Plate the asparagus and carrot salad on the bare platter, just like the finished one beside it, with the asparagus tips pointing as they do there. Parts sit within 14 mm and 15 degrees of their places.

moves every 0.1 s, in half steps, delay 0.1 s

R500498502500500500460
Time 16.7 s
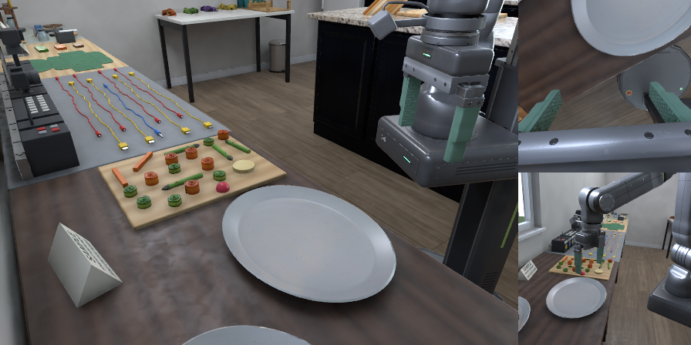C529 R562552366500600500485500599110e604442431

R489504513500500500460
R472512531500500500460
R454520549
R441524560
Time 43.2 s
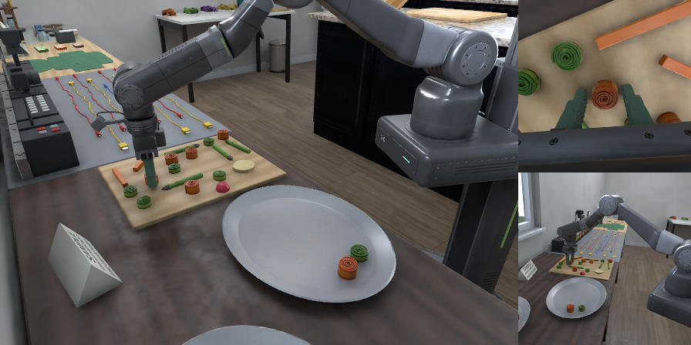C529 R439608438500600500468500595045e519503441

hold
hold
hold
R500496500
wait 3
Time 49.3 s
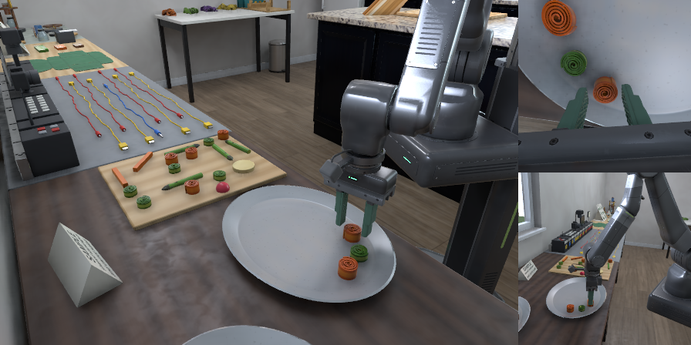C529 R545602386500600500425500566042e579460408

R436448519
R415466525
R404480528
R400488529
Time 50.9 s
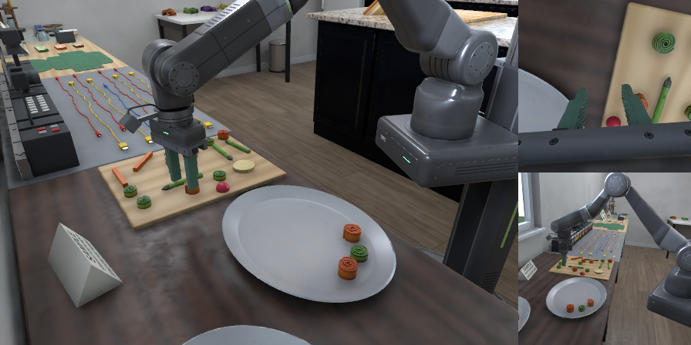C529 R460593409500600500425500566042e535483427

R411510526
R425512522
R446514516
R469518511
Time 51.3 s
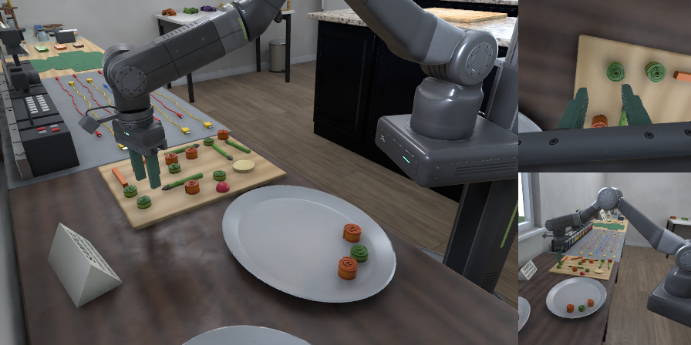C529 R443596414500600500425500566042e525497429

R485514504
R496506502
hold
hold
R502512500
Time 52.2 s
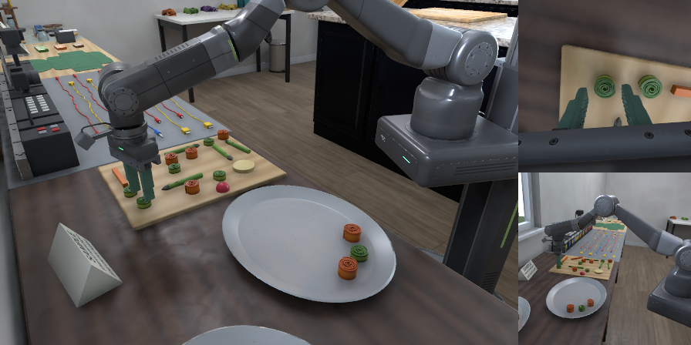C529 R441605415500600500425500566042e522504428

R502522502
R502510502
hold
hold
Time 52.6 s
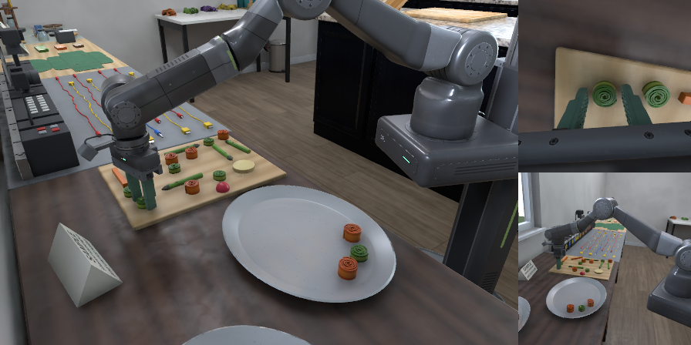C529 R441609415500600500425500566042e522506428

R502498500500500500497
R502498500500500500496
hold
R502498502500500500497
hold
R502498502500500500497
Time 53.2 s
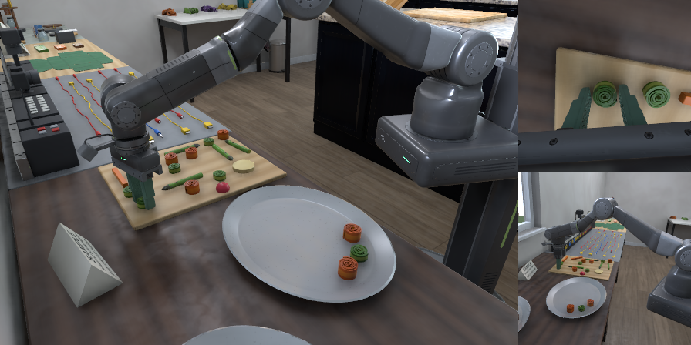C529 R441609415500600500425500566035e522506428

R502498500
R502498500500500500497
hold
hold
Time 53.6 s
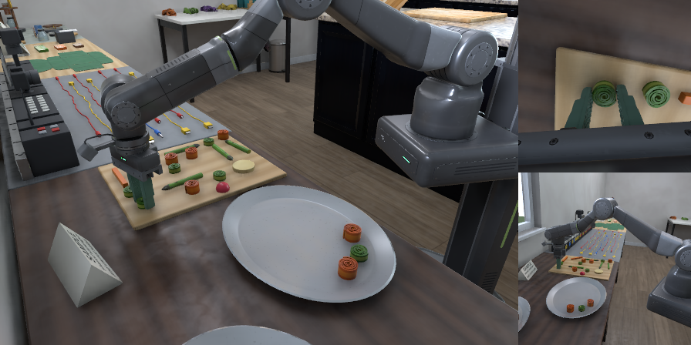C529 R441609415500600500425500566030e522506428

R502494502
R502470502500500500497
R506444501500500500496
R535434496500496500508
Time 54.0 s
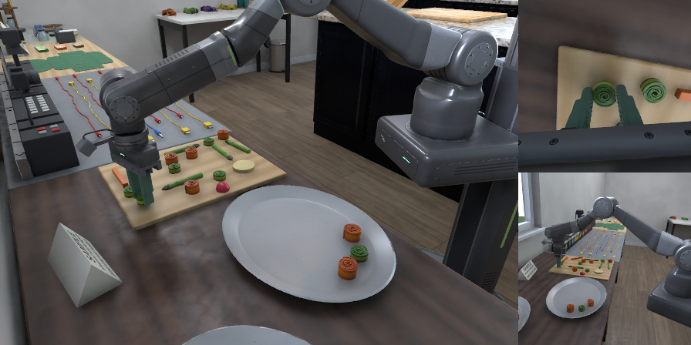C529 R441603415500600500425500566029e523502429

R566440489500492500500
R590454486500490500500
R602472485500490500500
R608486484500490500500
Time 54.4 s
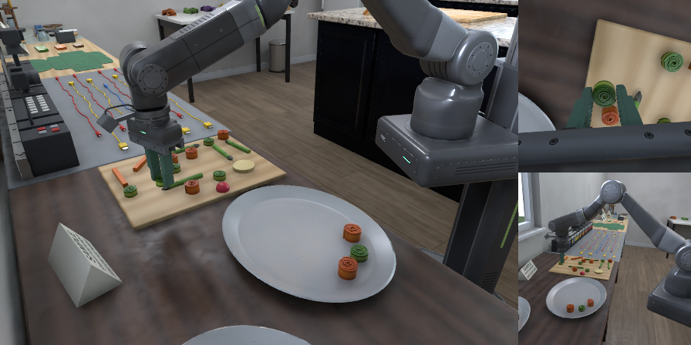C529 R459593411499600500420499560029e535483428

R611490482500490498500
R613494482500490498500
R610496484500490500500
R610498484500490500500
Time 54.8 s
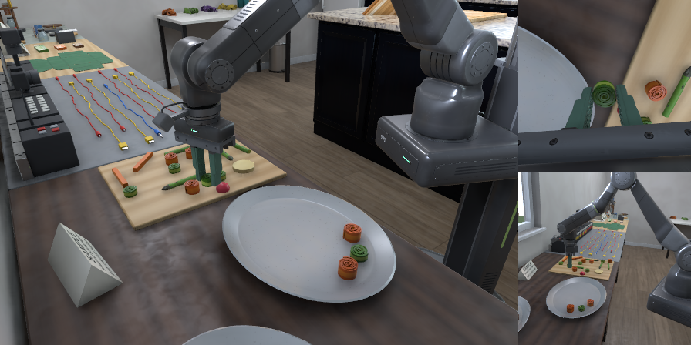C529 R481592408500600500416499555029e545472426

R610498484500490498500
R610500484500490498500
R610500484498490500500
R611504482498490500500
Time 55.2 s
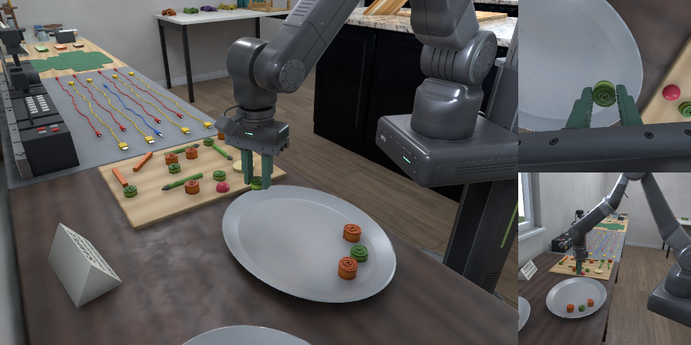C529 R508592403499600500412499547029e562460423

R610508484500490498500
R608514484500490498500
R604522483500490500500
R586534487500490500500
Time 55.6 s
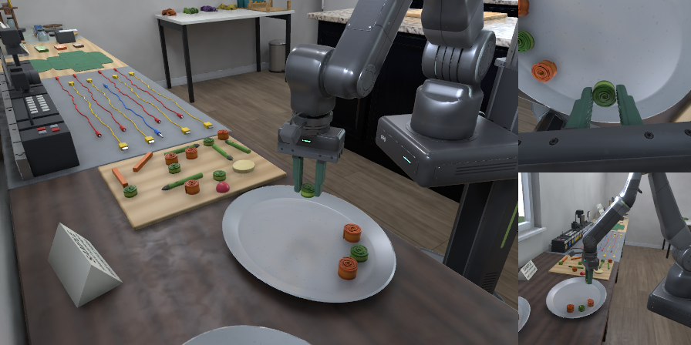C529 R532596399499600500409499540029e573456419

R563546491500492498500
R535550496498494498500
R512548499498498500500
R502538502
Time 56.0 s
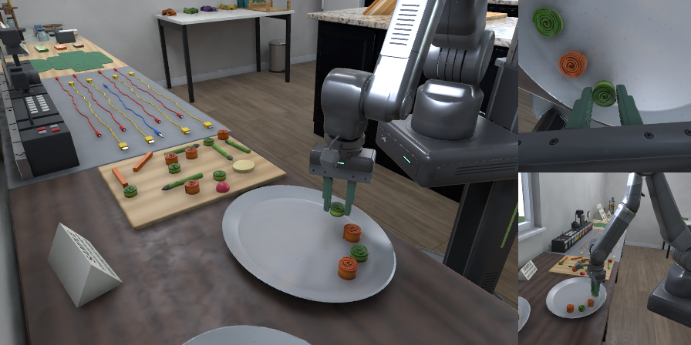C529 R541606398500600500407500536029e572461411

R500524502
R500510502
hold
hold
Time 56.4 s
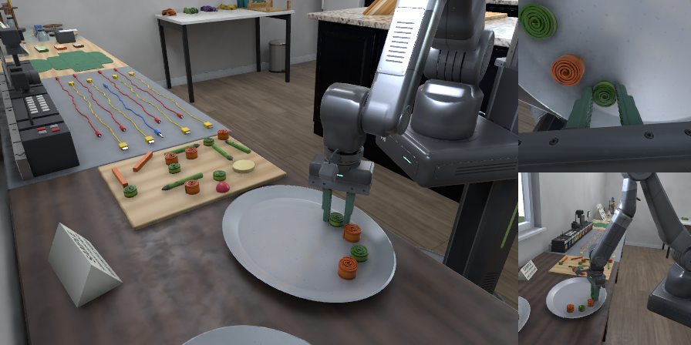C529 R541610398500600500407500537029e570464408

hold
hold
R502498502500500500515
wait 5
R500486502
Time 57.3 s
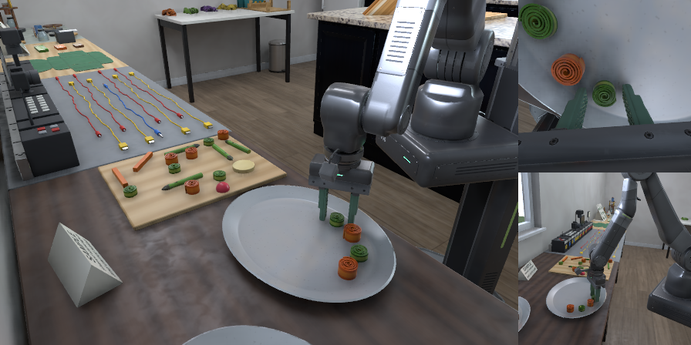C529 R541610398500600500407500537044e571464409

R500462502
R489444507500496500500
R468438515500488500500
R445446524500484500500
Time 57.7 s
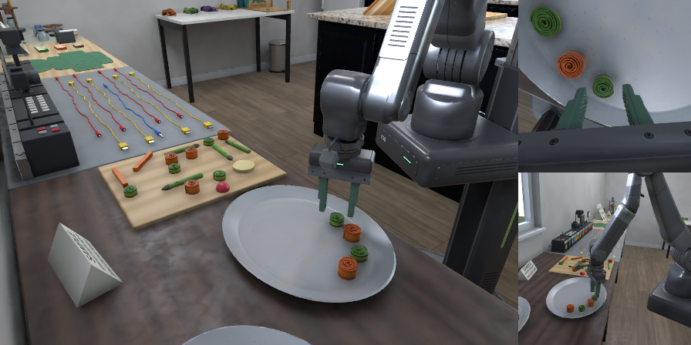C529 R539601398500600500406500534044e574457416

R424462532500484500500
R412476537500484500500
R407486538500484500500
R407492538500484502500
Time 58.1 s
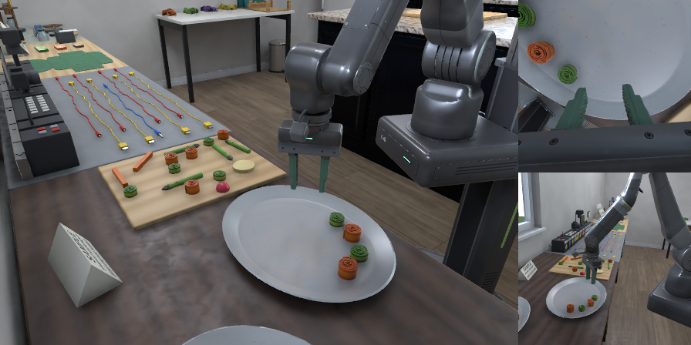C529 R524594404500600500403500523044e569456423

R409494538500482502500
R409496538500482500500
R407498538500484500500
R407500538502484502500
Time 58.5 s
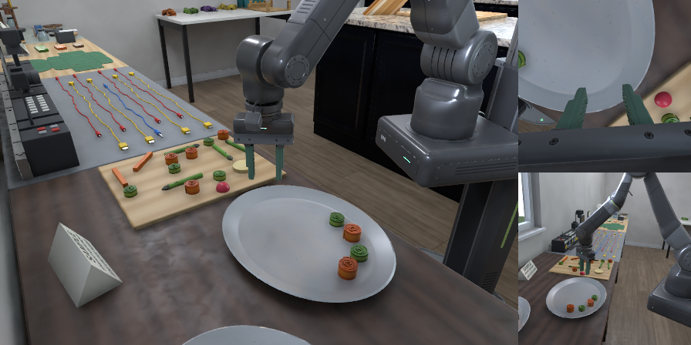C529 R500592414501600500400501509044e555462429

R409500538502484502500
R410502536500484502500
R410506536500484500500
R418510535500484500500
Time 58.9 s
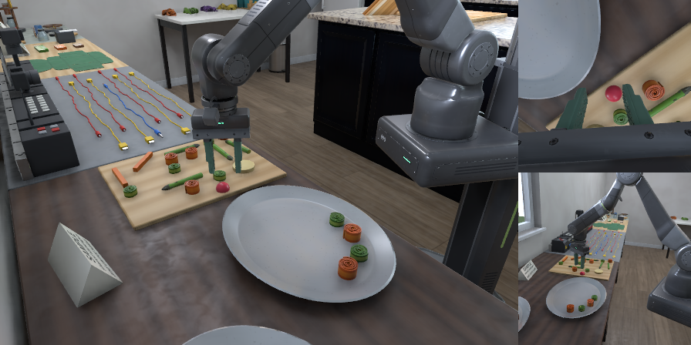C529 R480593422500600500400500496044e543471433

R428514530500484502500
R449516523500488502500
R471518511500494502500
R487514505500496502500
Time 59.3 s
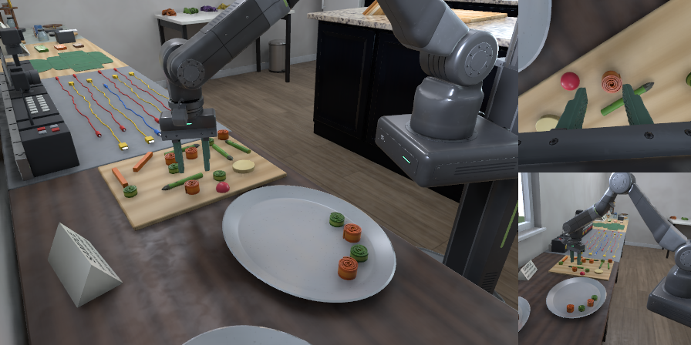C529 R465597428500600500401500486044e535478436

hold
hold
hold
R502510500
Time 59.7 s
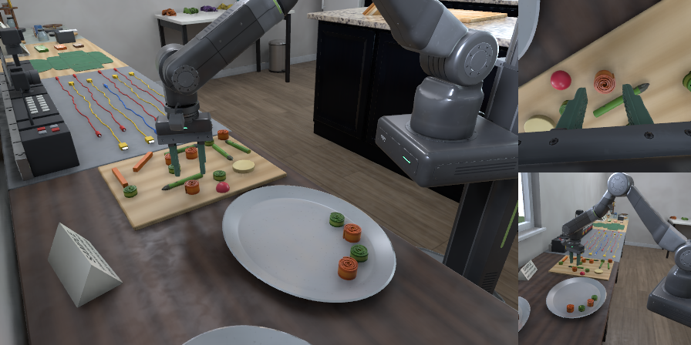C529 R464598428500600500401500485044e535479436

R502524502
R502534502
R502536500
R502530500
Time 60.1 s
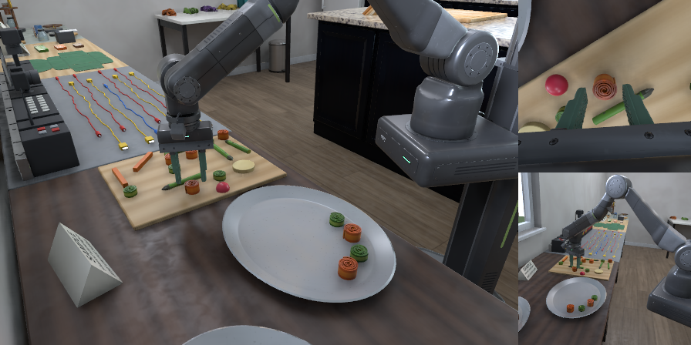C529 R464605428500600500401500485044e532483435

R502520500
R502510500
hold
hold
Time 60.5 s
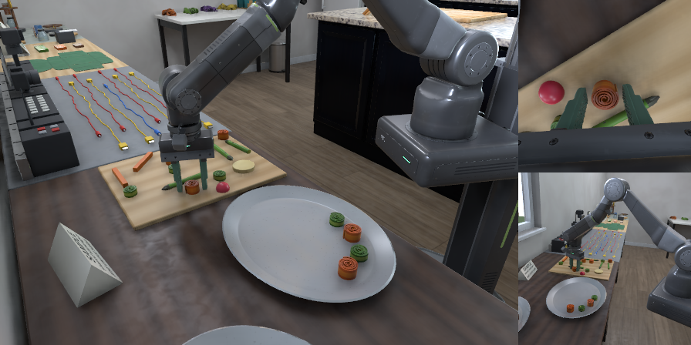C529 R465608428500600500401500485044e531485434

R502498502500500500497
R502498502500500500496
hold
R500498500500500500497
hold
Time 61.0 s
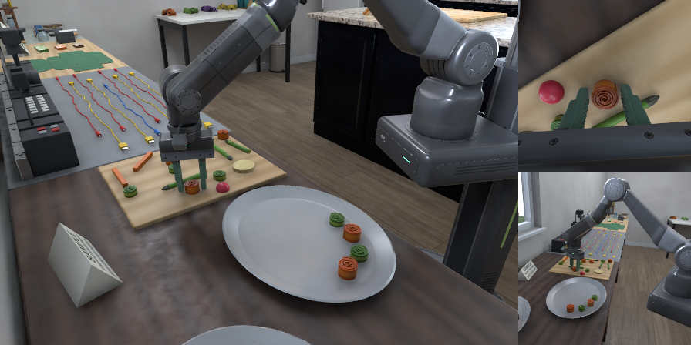C529 R464608428500600500401500485037e531485434

R502498500500500500497
hold
R502498500500500500497
hold
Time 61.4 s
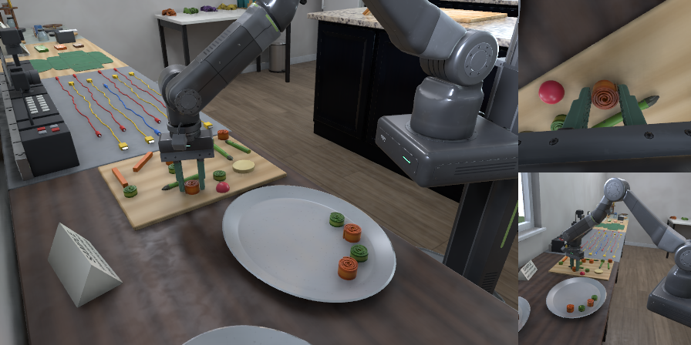C529 R464608428500600500401500485032e531485434

hold
R502494502500500500497
R502474502
R506450501500502500496
R527436493500502500508
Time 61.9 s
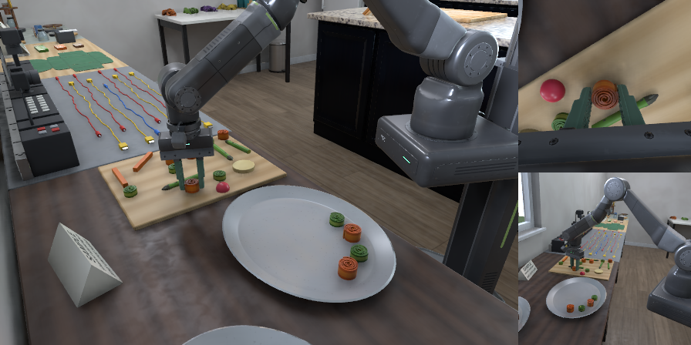C529 R464604428500600500401500485032e533481435

R552436484
R579452476
R596470472
R602484471
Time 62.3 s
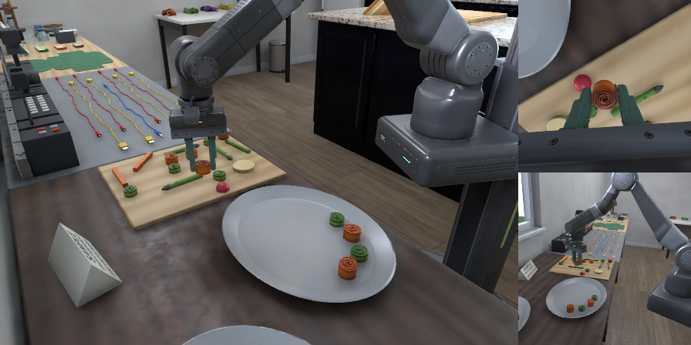C529 R475593425500600500401500485032e542471434

R602492471
R602496469
R602498469
R604502471
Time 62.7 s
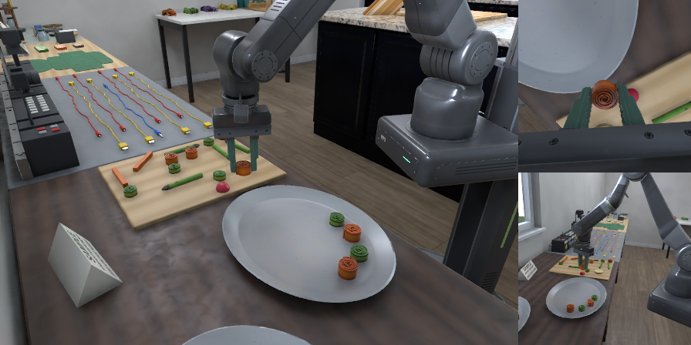C529 R500591417500600500401500485032e559460430

R602508471
R600516471
R596526472
R575540480
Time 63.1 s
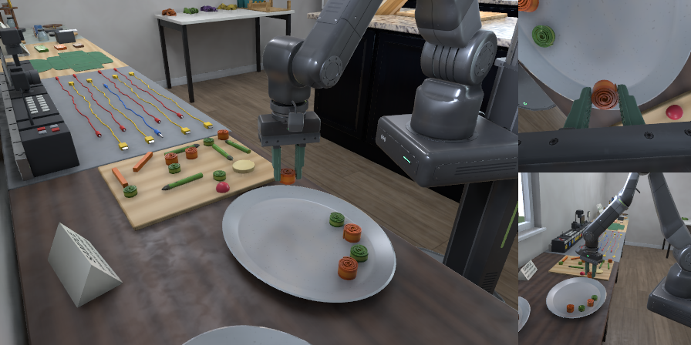C529 R522594410500600500401500485032e569456424

R550552487
R523552494
R506544499
R500532500
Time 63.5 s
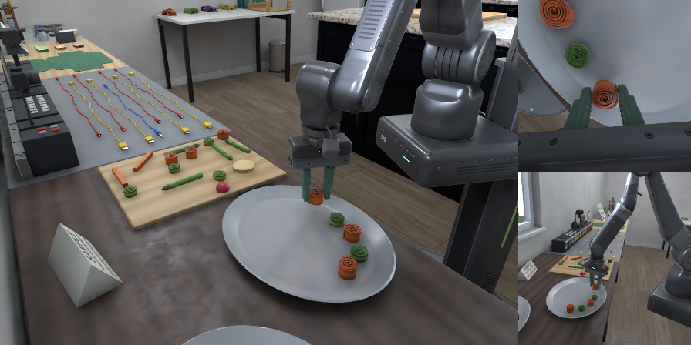C529 R531604407500600501401500485032e567460418

R502520502
R502508502
hold
hold
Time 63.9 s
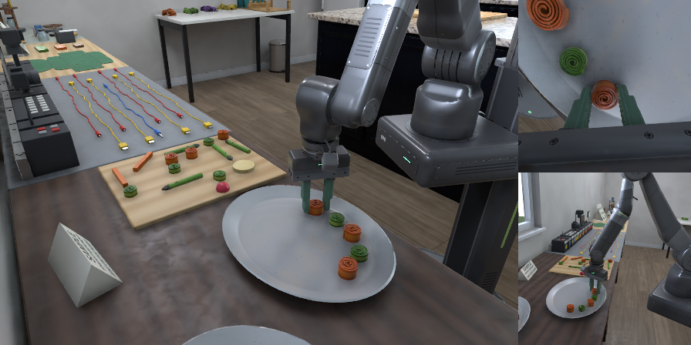C529 R532609407500600500401500485032e564464415

R500498502500500500510
hold
hold
hold
hold
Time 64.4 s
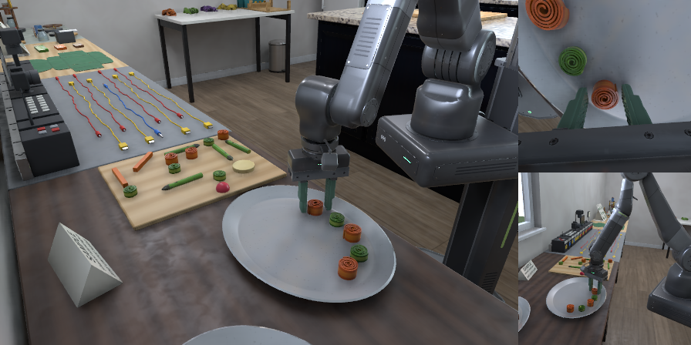C529 R531609407500600500401500485042e564464415

hold
R502484502
R502460502
R491442509
R469436523500504500500
R444446538500506500500
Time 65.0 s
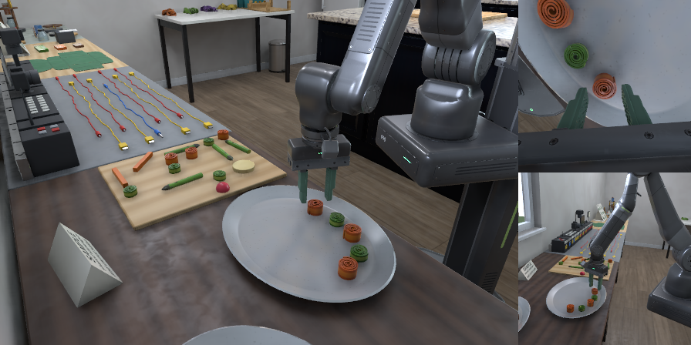C529 R530600408500600500401500486042e568457423

R426464550500508500500
R415480557500508500500
R413488561500508502500
R413494561500508502500
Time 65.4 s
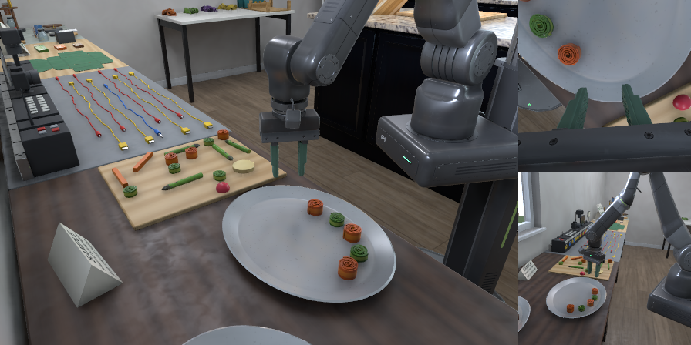C529 R513593420500600500400500492042e561457432

R413500559500508500500
R413502559500506500500
R413504559502506502500
R422508554502508502500
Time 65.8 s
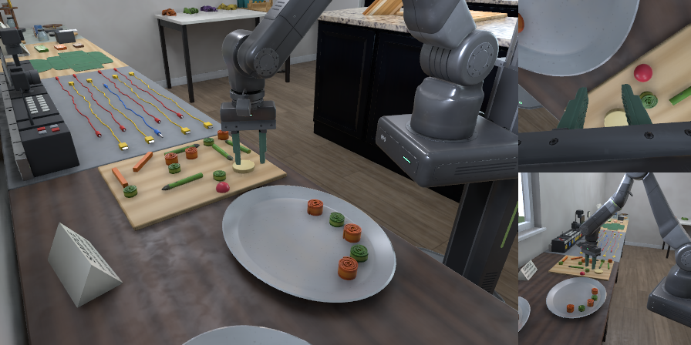C529 R493593433501600500400501497042e550463439

R435514545500508500500
R452518533
R472520519500502502500
R489516509
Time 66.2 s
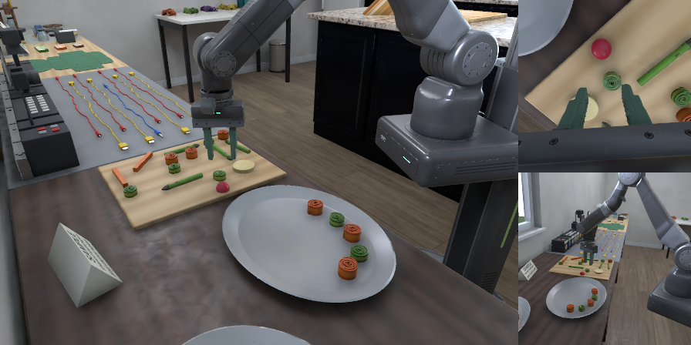C529 R480596442501600500400501501042e541469443

hold
R502500500
hold
hold
R502512500500502500500
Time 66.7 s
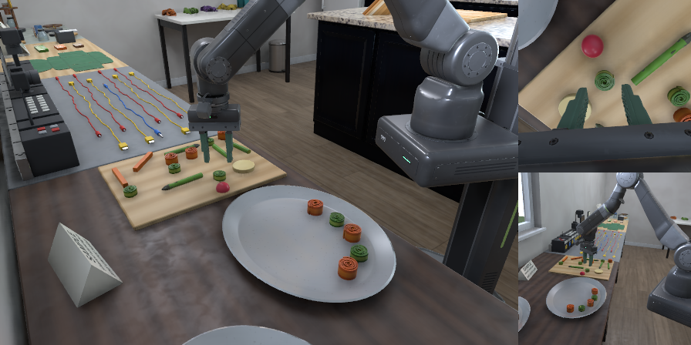C529 R479598442500600500400500502042e541470443

R502526500
R502536502
R500538502
R502532500
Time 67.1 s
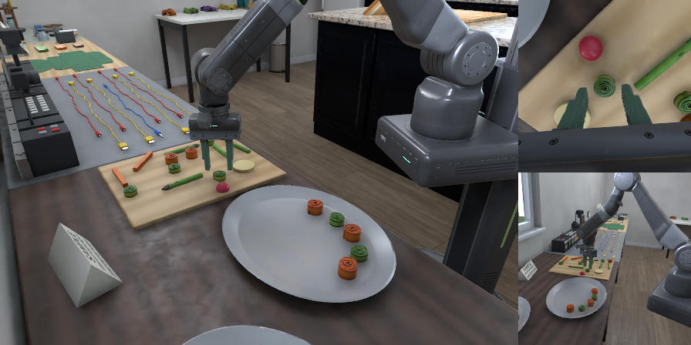C529 R479604442500600500400500503042e538473442

R502522500
R502512500
hold
hold
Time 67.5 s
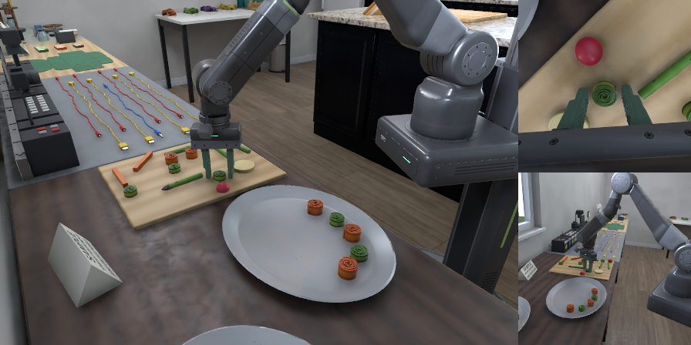C529 R479609442500600500400500503042e535476442

hold
R502498500500500500497
R502498500500500500496
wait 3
R502498500500500500497
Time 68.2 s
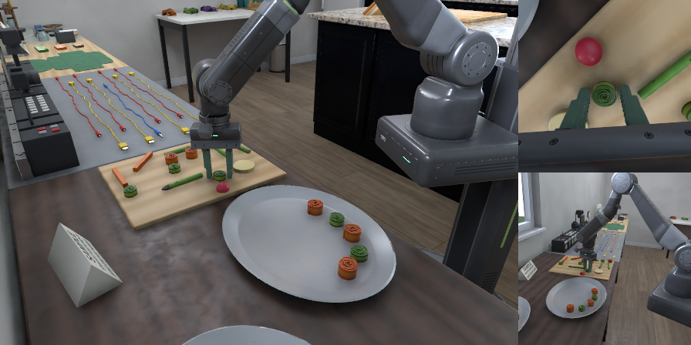C529 R479609442500600500400500503038e535476442

hold
R502498500500500500497
hold
R500498502500500500497
